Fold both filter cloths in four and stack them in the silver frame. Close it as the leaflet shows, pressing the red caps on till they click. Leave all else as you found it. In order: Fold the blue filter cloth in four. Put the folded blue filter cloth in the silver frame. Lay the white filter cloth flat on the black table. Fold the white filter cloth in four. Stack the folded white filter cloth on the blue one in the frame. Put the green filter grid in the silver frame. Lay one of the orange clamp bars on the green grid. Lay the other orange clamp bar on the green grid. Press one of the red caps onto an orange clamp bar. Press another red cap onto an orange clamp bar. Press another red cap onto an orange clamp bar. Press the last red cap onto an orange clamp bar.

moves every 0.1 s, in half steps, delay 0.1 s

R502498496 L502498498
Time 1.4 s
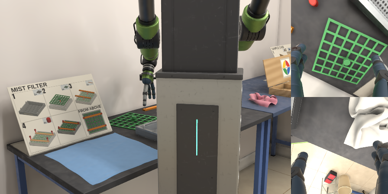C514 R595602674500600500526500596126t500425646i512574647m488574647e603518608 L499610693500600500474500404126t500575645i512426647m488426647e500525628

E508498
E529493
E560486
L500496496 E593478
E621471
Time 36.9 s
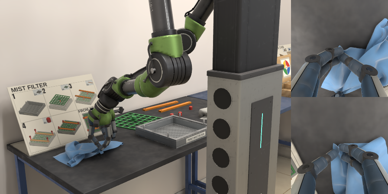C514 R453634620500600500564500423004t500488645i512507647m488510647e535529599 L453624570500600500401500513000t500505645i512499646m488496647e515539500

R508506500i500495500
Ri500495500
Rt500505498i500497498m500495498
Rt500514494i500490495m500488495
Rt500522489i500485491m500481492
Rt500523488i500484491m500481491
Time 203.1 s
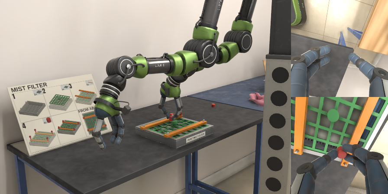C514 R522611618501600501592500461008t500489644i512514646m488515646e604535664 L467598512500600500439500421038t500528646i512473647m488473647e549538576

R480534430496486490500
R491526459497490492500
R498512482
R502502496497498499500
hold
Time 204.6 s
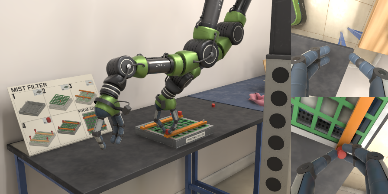C514 R518621604503600498595496470008t500489644i512513645m488515646e591525651 L467598512500600500439500421038t500528646i512473647m488473647e549538576

R502510503
R502512503
R502514503
R502514503
Rt500521489i500484494m500482494
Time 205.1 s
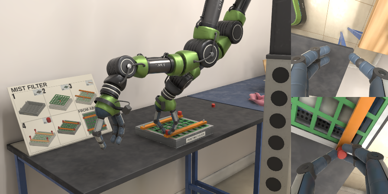C514 R518622604503600498595496470008t500489644i512513645m488515645e590524650 L468598512500600500439500421038t500528646i512473647m488473647e549538576

hold
hold
R502502503
R504492502
R504490502
hold
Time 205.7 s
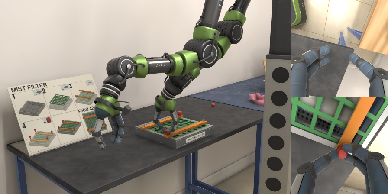C514 R518621604504600498595496470008t500490644i512514645m488516646e590524650 L467598512500600500439500421038t500528646i512473647m488473647e549538576

hold
hold
R504498502
R504498502500500500500
hold
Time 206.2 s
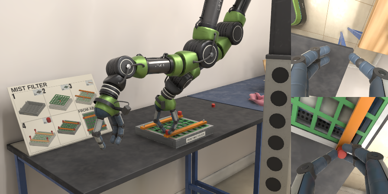C514 R518621604504600498595496470008t500489644i512514646m488515647e591525651 L467598512500600500439500421038t500528646i512473647m488473647e549538576

hold
Rt500519490i500487494m500484493
Rt500508497i500494498m500493498
Rt500499500i500501500m500501500
Rt500498500i500502500m500502500
Rt500497500i500503500m500503500
Rt500497500i500504500m500504500
Rt500489500i500510500m500508500
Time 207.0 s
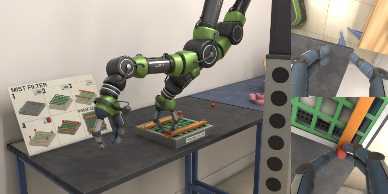C514 R518621604504600498595496470013t500486645i512516646m488518647e591525651 L467598512500600500439500421038t500528646i512473647m488473647e549538576

Ri500507500m500509499
Rm500504500
Ri500501501
Rm500498500
Rt500500501
R503496501m500499500
R504474507501502502500
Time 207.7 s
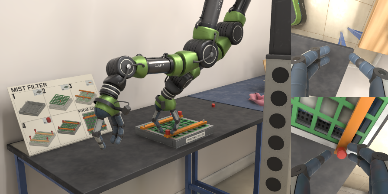C514 R518621604504600498595496470032t500475645i512524647m488524647e591525651 L467598512500600500439500421038t500528646i512473647m488473647e549538576

R510448515502506503500
R526442545503514505500
R544454577504524507500
R557474601503532505500
R561488613502534503500
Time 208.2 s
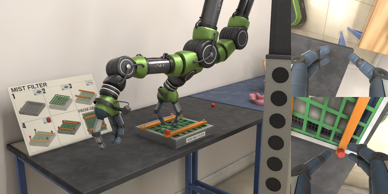C514 R520613609501600499594498465031t500475646i512524647m488524647e600533659 L467598512500600500439500421038t500528646i512473647m488473647e549538576

R561496615503536501500
R561500615502536499500
R560500614502536499500
R561500615500534500500
R561498615502534499500
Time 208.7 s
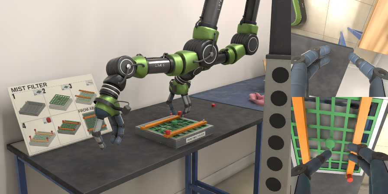C514 R534611636500600500580500439031t500475646i512524647m488524647e617540675 L467598512500600500439500421038t500528646i512473647m488473647e549538576

R563498614502534499500
R561500613502536499500
R561500613500536500500
R560500614501534502500
R561498613503534501500
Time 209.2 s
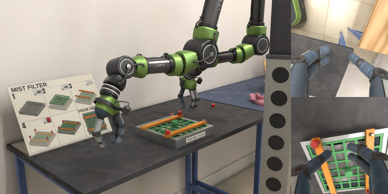C514 R548611661500600500560500420031t500475646i512524647m488524647e634542687 L467598512500600500439500421038t500528646i512473647m488473647e549538576

R563500614502534499500
R561498613502536499500
R560500614500534500500
R560498614503534501500
R561500613503534501500
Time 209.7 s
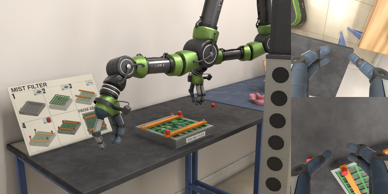C514 R561611687500600500537500407031t500475646i512524647m488524647e650540691 L467598512500600500439500421038t500528646i512473647m488473647e549538576

R561498613503534501500
R563500614503534501500
R561500615503536501500
R560500614502536499500
R560498614502534499500
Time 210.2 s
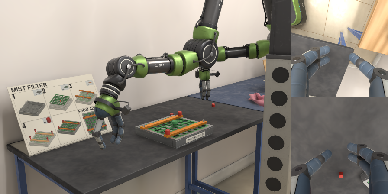C514 R574611712500600500511500401031t500475646i512524647m488524647e660538682 L467598512500600500439500421038t500528646i512473647m488473647e548538576

R560498614503534501500
R561500615503534501500
R559506612503534501500
R556516607502532499500
R548542595502528499500
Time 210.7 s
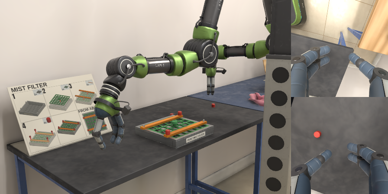C514 R588611737499600500484499401031t500475646i512524647m488524647e654538670 L467598512500600500439500421038t500528646i512473647m488473647e548538576

R540570579502520499500
R526564552502512499500
R514538526
hold
hold
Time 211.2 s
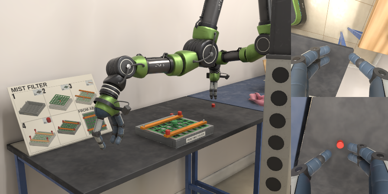C514 R595621752500600499470499405031t500475646i512524647m488524647e643540672 L467598512500600500439500421038t500528646i512473647m488473647e548538576

hold
hold
hold
R499514503498500501500
R499530503494500502500
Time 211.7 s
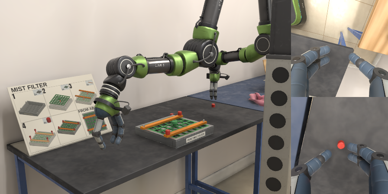C514 R595622752500600500470500405031t500475646i512524647m488524647e643540672 L467598512500600500439500421038t500528646i512473647m488473647e548538576

R498542501492500503500
R500544500490500504500
R498544501492500503500
R501540502492500503500
R500528500
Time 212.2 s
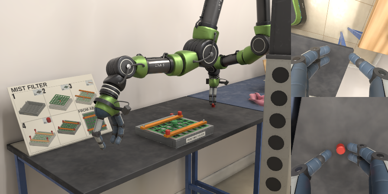C514 R594631752498600494470494405031t500475646i512524647m488524647e640541675 L467598512500600500439500421038t500528646i512473647m488473647e548538576

hold
hold
Rt500505500i500495500m500496500
Rt500506500i500494500m500495500
Rt500506500m500495500
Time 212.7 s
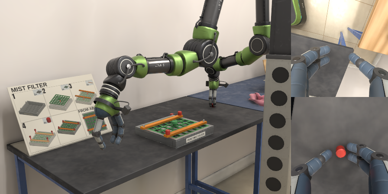C514 R594634752498600493470492405030t500476646i512523647m488523647e639542677 L467598512500600500439500421038t500528646i512473647m488473647e548538576

R503500501t500506500i500494500m500495500
Rt500506500i500494500m500495500
Rt500506500i500494500m500495500
Rt500506500i500494500m500495500
Rt500500499i500499499m500495500
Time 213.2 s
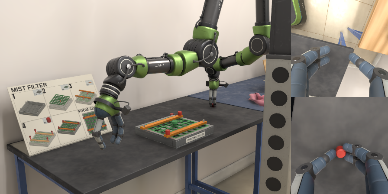C514 R594634752498600493470492405013t500485646i512515647m488516647e639542677 L467598512500600500439500421038t500528646i512473647m488473647e548538576

Rt500506498i500495498m500497499
Rt500515493i500488495m500490496
Rt500524488i500482492m500485493
Rt500518491i500485494m500488495
R503494501m500488495
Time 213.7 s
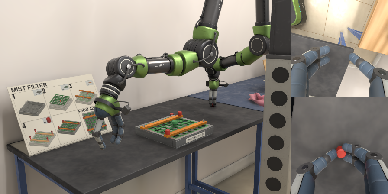C514 R594634752498600493470492405008t500488645i512514647m488514646e639542677 L467598512500600500439500421038t500528646i512473647m488473647e548538576

R502468499500498500500t500516493i500484494
R500436493
R496408479506496498500
R492398460512492497500t500517492i500484493m500486494
R485410439512486497500t500519490i500482492m500485493
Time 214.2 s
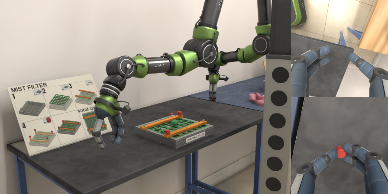C514 R594622750498600495471495404009t500488645i512514647m488514647e642541674 L467598512500600500439500421038t500528646i512473647m488473647e548538576

R480432420511482498500t500521489i500480491m500483492
R473462401504480500500t500522488i500479491m500482492
R469484387502476499500
R466498379500474500500t500522489
R467502377498474501500
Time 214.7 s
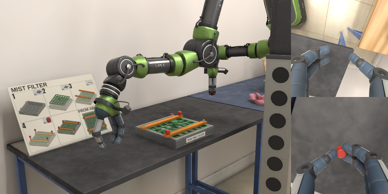C514 R588610730501600502486502401008t500488645i512514647m488513646e657537670 L467598512500600500439500421038t500528646i512473647m488473647e548538576

R466502375498474501500
R466502375496474500500
R466502375496474500500
R466502375497474499500
R465502373497474499500
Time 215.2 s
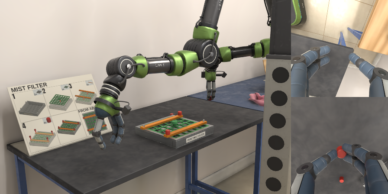C514 R580611705500600502504502400008t500488645i512514647m488513646e665536686 L467598512500600500439500421038t500528646i512473647m488473647e548538576

R465502373497474499500
R465502373497474499500
R465502373497474499500
R465502373497474499500
R466502375497474499500
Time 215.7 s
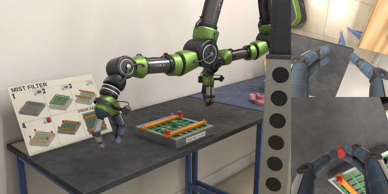C514 R572611677500600502524502403008t500488645i512514647m488513646e652539696 L467598512500600500439500421038t500528646i512473647m488473647e548538576

R466506379497474499500
R469512387494476499500
R475526407491478496500
R481536429488482496500
R491528459491488496500
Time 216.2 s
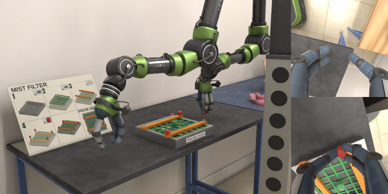C514 R564614650502600499543498410008t500488645i512514647m488513646e637542690 L467598512500600500439500421038t500528646i512473647m488473647e549538576

R497514481
Rt500519491i500481491m500484492
R503500501497500499500t500514494i500484493m500487494
hold
hold
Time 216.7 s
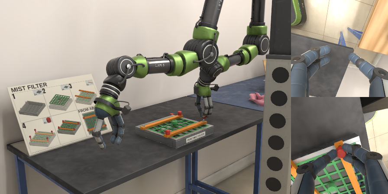C514 R563617646503600495546494412008t500488645i512513647m488513646e634542688 L467598512500600500439500421038t500528646i512473647m488473647e549538576

R503500501t500516493m500488495
R502508499502500503500
R502514499505500504500
R503518501505500504500
R503516501
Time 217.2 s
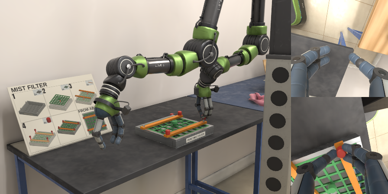C514 R563619646502600497546496411008t500488645i512513647m488513646e633542687 L467598512500600500439500421038t500528646i512473647m488473647e549538576

R503516501
R503516501
R503516501
R503518501t500517493m500487495
Rt500519491i500482492m500485493
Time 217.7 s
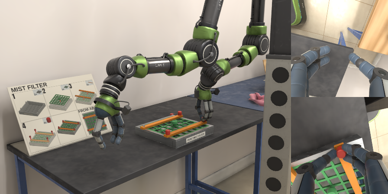C514 R563621646501600497546497411008t500488645i512513646m488513646e633542687 L467598512500600500439500421038t500528646i512473647m488473647e549538576

Rt500523488m500484493
Rt500524487i500481492
R501514502
Rt500523488
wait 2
R503502501
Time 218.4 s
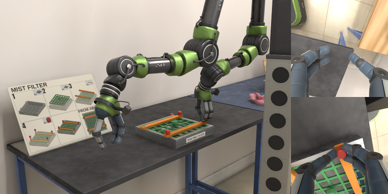C514 R563622646501600497546497412007t500488644i512513646m488513645e632542687 L468598512500600500439500421038t500528646i512473647m488473647e548538576

R503492501
R503490501
hold
R503494501t500520490i500482493m500484494
R503494501t500522488i500480491m500482492
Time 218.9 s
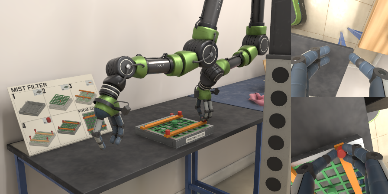C514 R563621646502600498546497411008t500488644i512514646m488513646e633542687 L467598512500600500439500421038t500528646i512473647m488473647e549538576

hold
Rm500482492
hold
R503500501
hold
R503498501
hold
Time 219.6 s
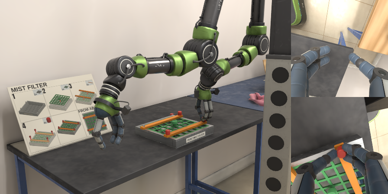C514 R563621646501600497546497411008t500488644i512513647m488513646e633542687 L467598512500600500439500421038t500528646i512473647m488473647e549538576

R503500501
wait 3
Rt500521490i500481492m500483493 L505498508t500499500i500501500m500501500
Rt500511496i500491497m500492497 L516502544500504500500t500497499i500502499m500502499
Rt500499500i500500501m500500501 L530504585500508500500t500491497i500507498m500507498
Rt500499500i500502500m500502500 L539506615500512500500t500497499i500502499m500503499
R504494502t500498500i500503500m500503500 L543506624500514500500t500492498i500506499m500506499
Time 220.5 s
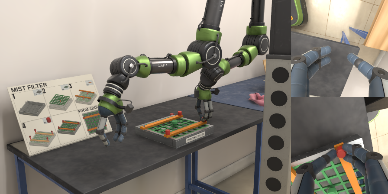C514 R563621646501600498546497411011t500486645i512515647m488514646e633542687 L470599521500600500437500422029t500523644i512477645m488477646e553539580

R504472507t500497499i500504499m500504499 L541508625500514500500t500503501i500499501m500499501
R510448515501500502500t500490500i500509500m500509500 L541508625502514499500
R526438538504500502500m500509499 L540508624503512501500t500505502
R545446564i500505500m500506501 L542508623503512501500
R558454584504500502500m500502500 L543508624500512500500
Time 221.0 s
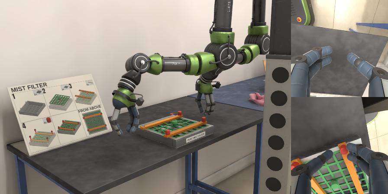C514 R565613650500600499546499411029t500477645i512523647m488524646e636542690 L479601549500600500429500429031t500524645i512477646m488477646e570542592

R560456592 L543508624500514500500
R559456593t500499500m500499500 L543508624502514499500
R558456591 L542508623503512501500
R559456590 L540508624503512501500
R556460585 L539508622503512501500
